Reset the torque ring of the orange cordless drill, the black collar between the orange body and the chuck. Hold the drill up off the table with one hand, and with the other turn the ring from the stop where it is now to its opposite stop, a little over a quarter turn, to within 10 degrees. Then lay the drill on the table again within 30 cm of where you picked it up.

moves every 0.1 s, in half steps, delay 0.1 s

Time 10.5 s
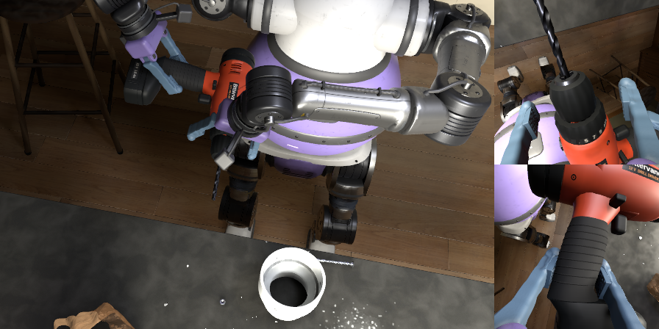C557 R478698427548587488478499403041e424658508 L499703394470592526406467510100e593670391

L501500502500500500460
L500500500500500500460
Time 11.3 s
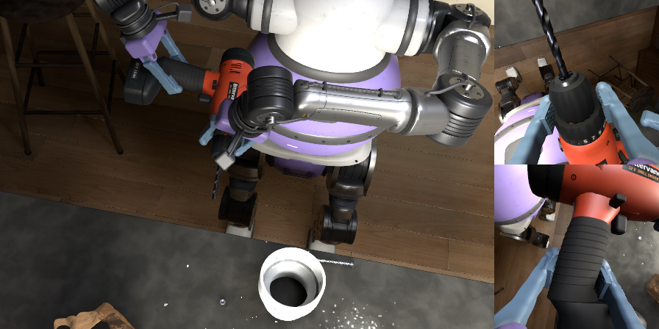C557 R478698427548587488478499403041e424658508 L499703394467591526407464510049e593671391

R502492499497500497500 L498498501505498533500e554526474
L498496501504498536500
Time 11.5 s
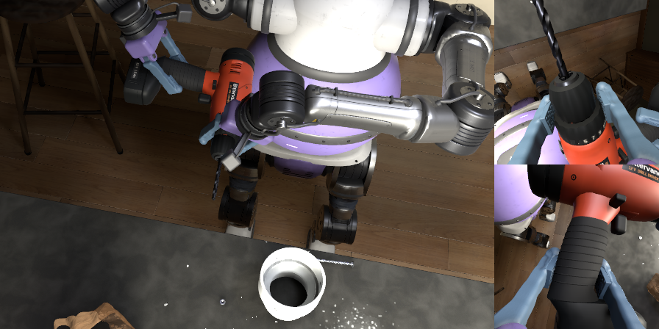C557 R478698427547587488478499403041e424658508 L498703394457586527412454508049e598673389

L497496503504498536500
L497496503504498536500
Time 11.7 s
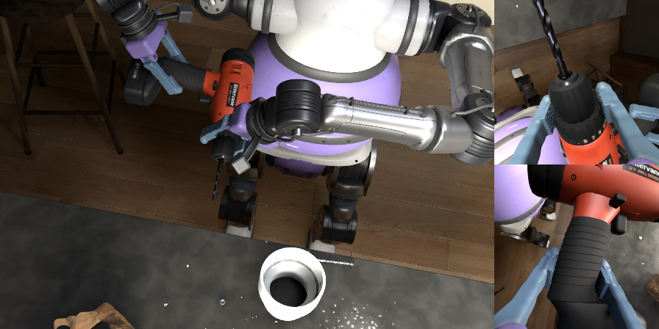C557 R478698427547587488478499402041e424657508 L498703394445579527419442506049e605676386

L497494503504498536500
L498494501506498537500
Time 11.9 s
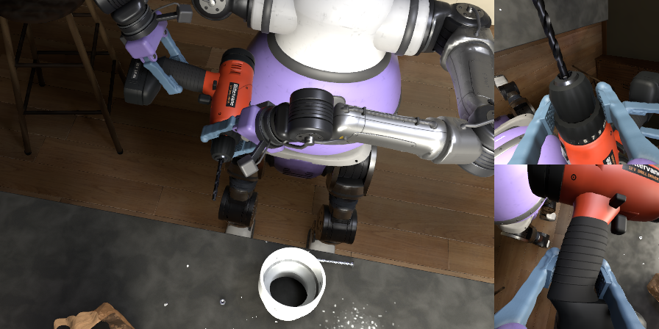C557 R478698427547587489478499402041e424657508 L497702394434570528428431503049e610682384

L497494503506498537500
L498494501506498534500e537554494
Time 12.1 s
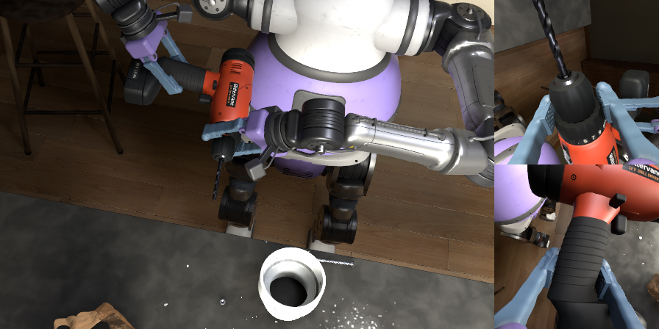C557 R478698427547587489478499402041e424657508 L497702394425559528438421501049e615688382

L498494501506498534500
L498496501504498536500
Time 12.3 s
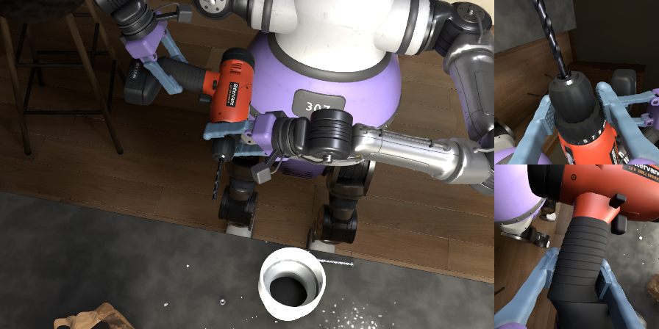C557 R478698427547587489478499402041e424657508 L497701394417548529450414498049e619694382

L498496501504498536500
L500494503504496536500
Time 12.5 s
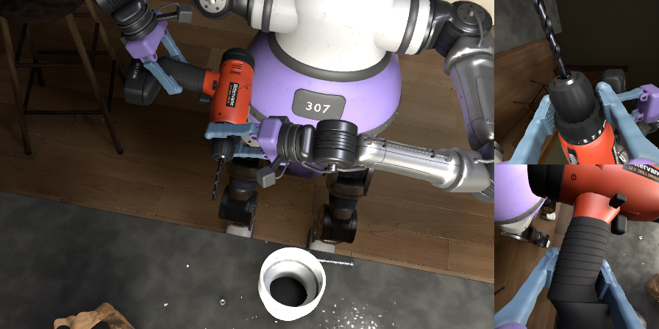C557 R478698427547587489478499402041e424657508 L496701394411535528462407496049e622701382

L501494502504496536500e515568511
L501494502504498536500
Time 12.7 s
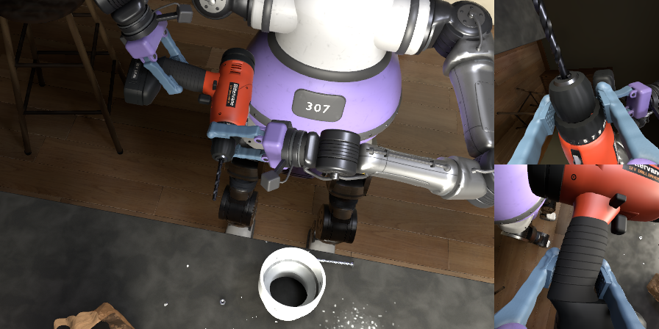C557 R478698427547587489478499402041e424657508 L496700394406522527476403494049e625709383

L500494500504498536500
R500492500 L500492503504498536500
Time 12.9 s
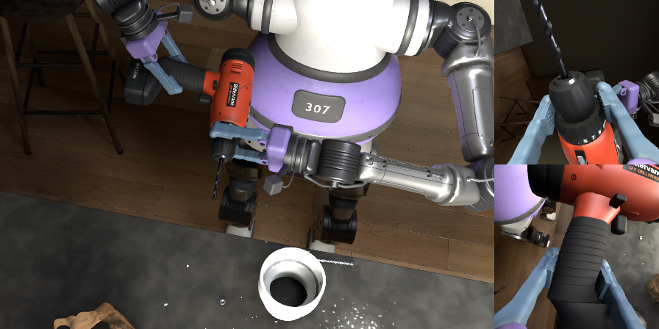C557 R478698427547588489478499402041e425657508 L496700394404508527489401492049e626717384

L500494503504496536500
L501494502506496537500
